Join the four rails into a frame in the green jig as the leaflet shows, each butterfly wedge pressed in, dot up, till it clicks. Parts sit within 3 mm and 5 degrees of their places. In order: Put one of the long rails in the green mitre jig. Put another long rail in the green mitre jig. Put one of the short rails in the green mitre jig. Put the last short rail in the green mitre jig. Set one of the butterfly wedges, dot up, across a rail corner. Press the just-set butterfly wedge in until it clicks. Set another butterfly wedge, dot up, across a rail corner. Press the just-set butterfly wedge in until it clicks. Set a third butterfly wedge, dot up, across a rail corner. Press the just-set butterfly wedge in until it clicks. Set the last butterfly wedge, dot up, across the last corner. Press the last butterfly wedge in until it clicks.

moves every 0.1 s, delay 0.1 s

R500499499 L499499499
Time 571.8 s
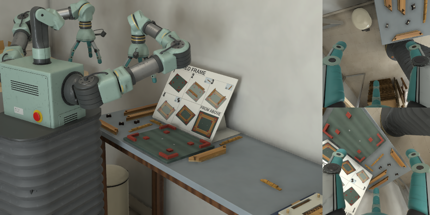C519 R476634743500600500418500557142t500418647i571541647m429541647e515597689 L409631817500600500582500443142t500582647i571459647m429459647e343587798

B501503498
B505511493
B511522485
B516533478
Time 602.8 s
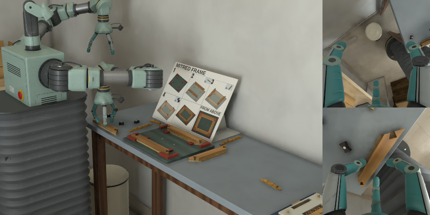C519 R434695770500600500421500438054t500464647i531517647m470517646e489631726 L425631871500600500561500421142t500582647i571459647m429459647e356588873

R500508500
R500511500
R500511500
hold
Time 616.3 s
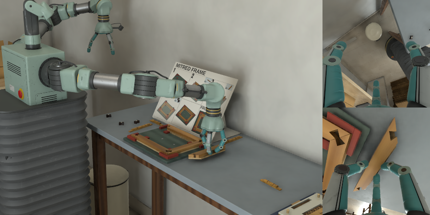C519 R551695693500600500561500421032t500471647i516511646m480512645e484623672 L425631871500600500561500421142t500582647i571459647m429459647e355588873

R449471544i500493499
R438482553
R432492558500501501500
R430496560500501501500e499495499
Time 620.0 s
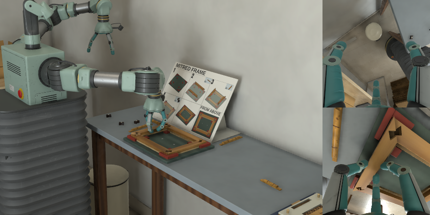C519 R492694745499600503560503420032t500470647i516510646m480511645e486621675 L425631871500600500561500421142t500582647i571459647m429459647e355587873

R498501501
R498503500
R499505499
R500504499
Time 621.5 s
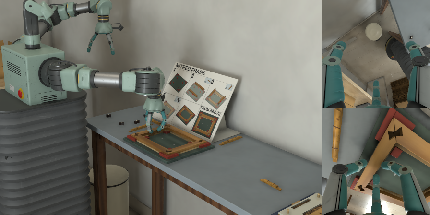C519 R492693746499600503560503420037t500467647i519511646m478512646e486620675 L425631871500600500561500421142t500582647i571459647m429459647e356588873

R474488553498537500500t500499500m504498500
R473494556498547500500m504498500
R474498554498552500500t500501500i499499500m501500500
R474498552499554500500t500506499i494497498m504498498
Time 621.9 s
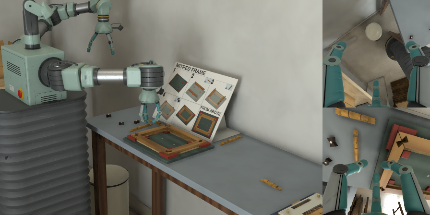C519 R485689760500600501530501404033t500468647i519511646m482510646e490618690 L425631871500600500561500421142t500582647i571459647m429459647e356587873

R474500552499555500500t500507500i496498500m501499500
R474502553500554500500t500512500
R475510551500545500500t500501500i499499500m502499500
R478516545500534500500t500504498i493496497m508496497
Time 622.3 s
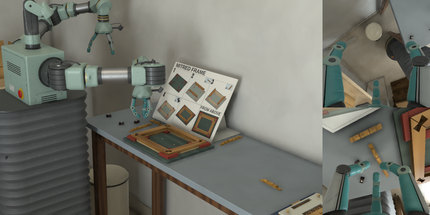C519 R477689778500600500470500405024t500476646i516509646m484509646e491622709 L425631871500600500561500421142t500582647i571459647m429459647e355587873

R484520530500520500500t500502500i501500500m499500500
R491518515t500505499i498499499m502499499
R497512504t500505499i497498499m502498499
Rt500500501i503502502m498501502
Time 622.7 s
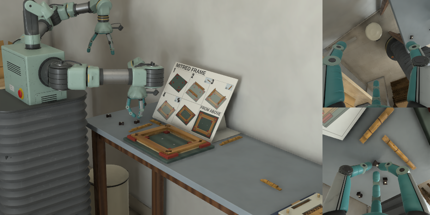C519 R471695790500600499442499418017t500481646i513508645m487508645e490629723 L425632871500600500561500421142t500582647i571459647m429459647e355587873

Rt500501500i499500500m501499500
Rt500500502i504502502m496502502
Rt500501501i502501501
hold
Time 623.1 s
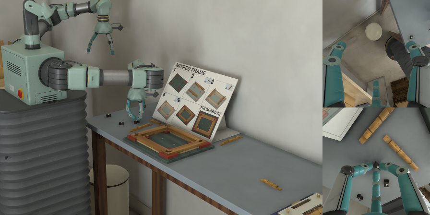C519 R471697790500600500442500418017t500482646i514508646m486507646e490629722 L425631871500600500561500421142t500582647i571459647m429459647e355587873

R499501499
R500504500501501500500
R500507500
R500509500
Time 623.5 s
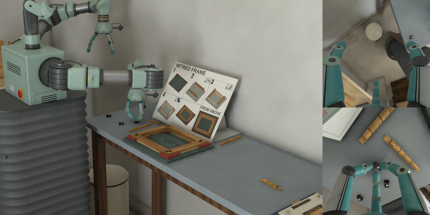C519 R471697790500600500442500419019t500482647i515509646m485508647e490630722 L425631871500600500561500421142t500582647i571459647m429459647e355587873

R500507499
hold
hold
hold
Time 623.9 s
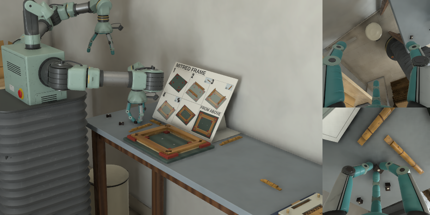C519 R472700790500600500441500419019t500482647i515509646m485508647e490632722 L425631871500600500561500421142t500582647i571459647m429459647e355587873

R499499499t500506500i496498500m505498500
hold
Rt500506500i496498500m505498500
Rt500506500i496497500m505497500
Rt500504500i499500500m501499500
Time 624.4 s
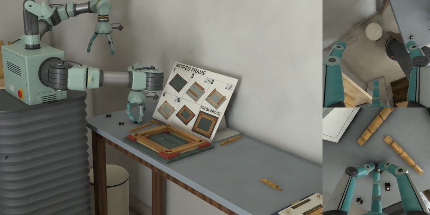C519 R472700790500600500441500419010t500488647i512507647m489507647e490632722 L425631871500600500561500421142t500582647i571459647m429459647e355587873

Rt500503498i495497497m505497497
Rt500505496i492496495m508495495
hold
Rm507496496
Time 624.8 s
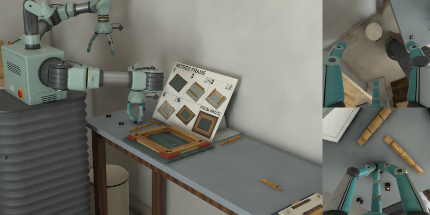C519 R472700790500600500441500419007t500490647i511506646m489506647e490632722 L425631871500600500561500421142t500582647i571459647m429459647e355587873

Ri494497497m507497496
hold
hold
R499488499
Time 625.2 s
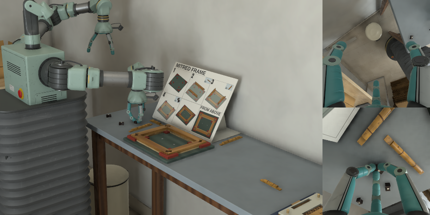C519 R472700790500600500441500419007t500490646i511506646m490506646e490632722 L425631871500600500561500421142t500582647i571459647m429459647e355587873

R499478497
R500468483500497499500
R501467465500494499500
R501475445500488500500
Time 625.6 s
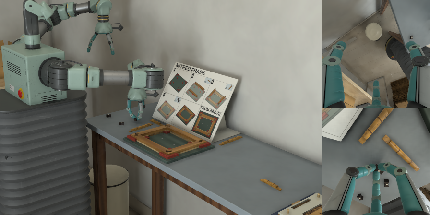C519 R472694788500600500443501418007t500490646i511506646m490506646e490626718 L425632871500600500561500421142t500582647i571459647m429459647e355587873

R501484432500482500500
R502493425499477500500
R502497423499474500500
R502499422499474500500
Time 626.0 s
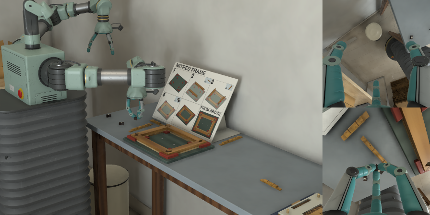C519 R472689770501600501457501410007t500490646i511506646m490506646e491623702 L425631871500600500561500421142t500582647i571459647m429459647e355587873

R501499424499476501500
R500500432499482500500
R500502443499489500500
R499506462
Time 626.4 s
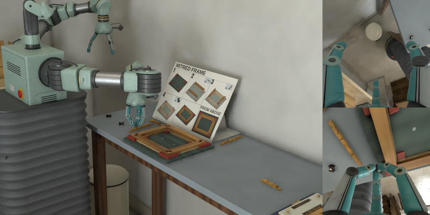C519 R473689742501600500484500401007t500490646i511506646m490506646e484622671 L425631871500600500561500421142t500582647i571459647m429459647e355588873

R499509479500498500500
R499508492
hold
hold
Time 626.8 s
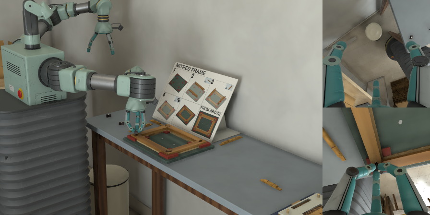C519 R473691735501600500487500401007t500490646i511506646m490506646e482623666 L425631871500600500561500421142t500582647i571459647m429459647e356588873

hold
Rt500504498m508498496
hold
R499499500
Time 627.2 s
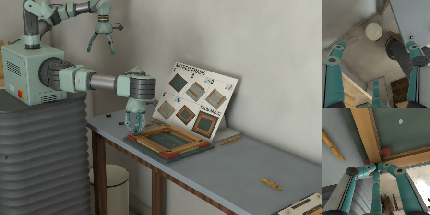C519 R473692735501600500487500401007t500490646i511506646m490506646e482623666 L425631871500600500561500421142t500582647i571459647m429459647e356588873

R500501501
R500503501
R499504500
R499504500
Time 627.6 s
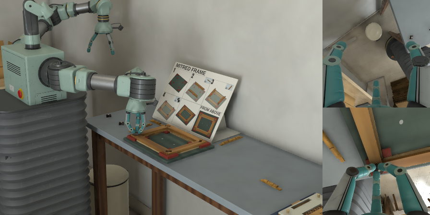C519 R473693735500600500487500401007t500490646i511506646m490506646e482623666 L425631871500600500561500421142t500582647i571459647m429459647e356588873

hold
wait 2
R499499500t500502499i496498498m504498498
R499498500t500499500i499500500m500499500
Rt500498500i501501500m499501500
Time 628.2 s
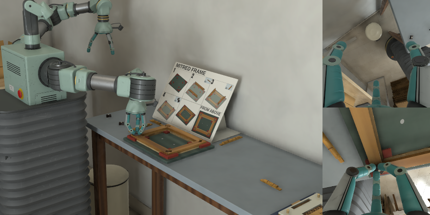C519 R473693735501600500487500401007t500490646i511506646m490507646e482624666 L425631871500600500561500421142t500582647i571459647m429459647e356588873

Rt500497500i503502500m498502500
R499497499t500497500i504502500m497503500
R499495499t500497500
R499491498t500497500i501500500m498501500
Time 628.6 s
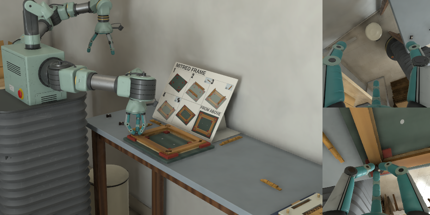C519 R473693735500600500487500401013t500487646i514508646m488508646e482624666 L425631871500600500561500421142t500582647i571459647m429459647e356588873

R499489496t500504500i496498500m503497500
R499491495
R498495494i496498500
R498501496t500505500i496498500m504497500
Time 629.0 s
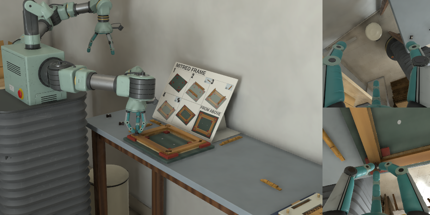C519 R473691734501600500487500401011t500488646i513507647m488507647e481623665 L425631871500600500561500421142t500582647i571459647m429459647e356588873

R499506498t500504500i496498500m504498500
R499510499t500504500i496498500m504498500
R499511500t500504500i495497500m505497500
R499511500i495497500
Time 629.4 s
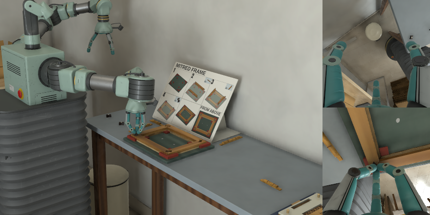C519 R473693733500600500487500401001t500493647i508505647m492505647e481624664 L425631871500600500561500421142t500582647i571459647m429459647e356588873

R499511500t500502499i497498498m503498498
R499512500t500506497i492495495m508495495
R500511499499500501500t500507496i491495495m509494495
hold
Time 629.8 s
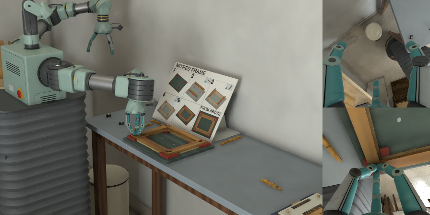C519 R473693734501600501487501401000t500494647i507505646m493505646e481624664 L424631871500600500561500421142t500582647i571459647m429459647e356588873

R499510498
hold
hold
R499499498
R498489501m508494496
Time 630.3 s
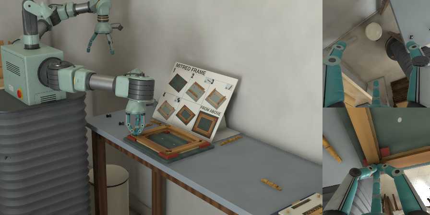C519 R473693734501600500487500401000t500494646i507505646m494505646e481624665 L424631871500600500561500421142t500582647i571459647m429459647e356588873

R490484517500502500500t500502498i496497497m504497497e510492520
R481482538501506500500t500494500i503502499m496501499e519490543
R470487556500515500500t500489500i508504500m491504500
R465493568500525500500t500490500i508505500m491505500
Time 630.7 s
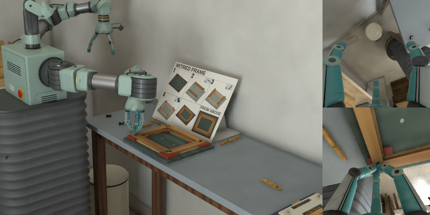C519 R470689740500600500484500401002t500491646i508505646m492505646e486621675 L425631871500600500561500421142t500582647i571459647m429459647e356587874

R463497573500534500500
R462498574500540500500
R462499574501544500500
R461499573501546500500
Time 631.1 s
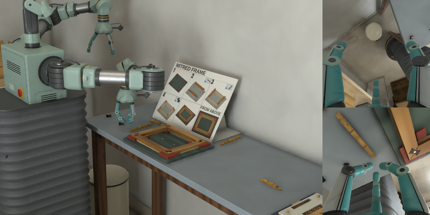C519 R459689764500600499449499414019t500483646i515509646m485509646e491625706 L425632871500600500561500421142t500582647i571459647m429459647e355587874

R461499573501546500500
R462499574501544500500
R462501574501541500500
R463503572501536500500
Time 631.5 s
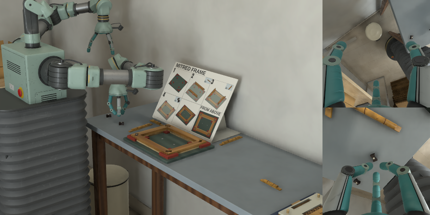C519 R448689785500600499417500445020t500482646i515509646m484509646e488630728 L425631871500600500561500421142t500582647i571459647m429459647e355587874

R468510561500526500500
R475516547500515500500
R485520528
R492518513
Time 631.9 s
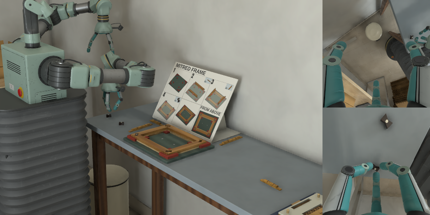C519 R438691807500600499403500475020t500482646i515509646m484509646e479635751 L424632871500600500561500421142t500582647i571459647m429459647e355587874

R497512504501501500500
R499505500
hold
hold
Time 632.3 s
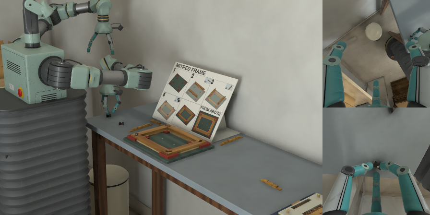C519 R436696810500600499403500477020t500482646i515509646m484509646e477639754 L425631871500600500561500421142t500582647i571459647m429459647e355587874

hold
hold
hold
R501499498
hold
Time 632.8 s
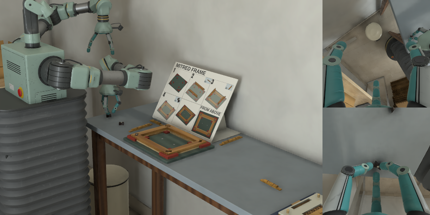C519 R436696810500600499403500477020t500482646i515509646m484509646e477639754 L424631871500600500561500421142t500582647i571459647m429459647e355587874

hold
R500499498
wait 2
R500502498
R500506498501499499500
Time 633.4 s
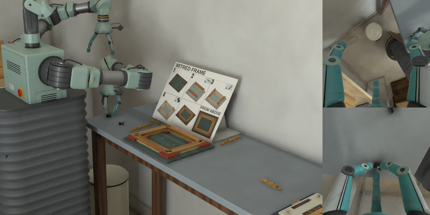C519 R436697810500600499403500477020t500482646i515509646m484509646e477639753 L424631871500600500561500421142t500582647i571459647m429459647e355587874

R500508499
R500508499
R500505499
hold
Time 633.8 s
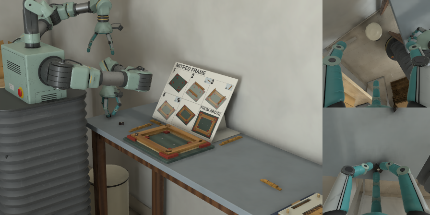C519 R436700810501600500403501476020t500482646i515509646m484509646e477641753 L424631871500600500561500421142t500582647i571459647m429459647e355587874

hold
Rt500503500i497498500m503498500
Rt500504500m504498500
Rt500504500i497498500m504498500
Rt500504500i496498500m504498500
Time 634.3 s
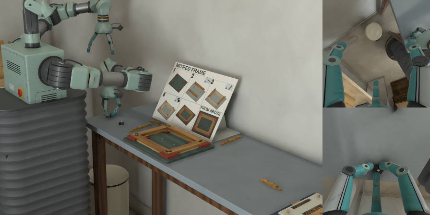C519 R436700810501600500403501476015t500485646i514508646m486508646e477641753 L424631871500600500561500421142t500582647i571459647m429459647e355587874

Rt500504500i496498500m504498500
Rt500504500i496498500m504497500
Rt500501500i498499499m502499499
Rt500503497i494496496m506497496
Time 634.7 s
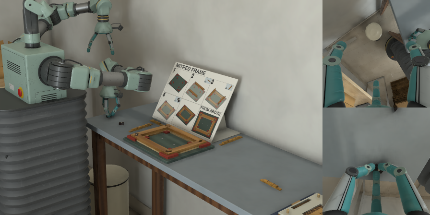C519 R436700810501600500403501476009t500488647i511507647m489506647e477641753 L424631871500600500561500421142t500582647i571459647m429459647e355587874

Rt500505497i493496495m507496495
Ri493496496
Ri494497497m506497497
Rt500504498
